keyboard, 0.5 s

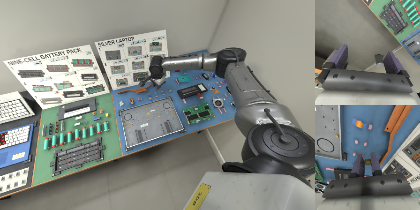R -4 626 472, -1 100 0, -71 0 71, 20. L -530 278 -129, 0 100 0, 67 0 74, 94. Base. Head -48 62. Camera 695, 0 88 47, 100 0 0

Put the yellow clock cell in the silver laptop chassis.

R> a45 s126 e20 x2
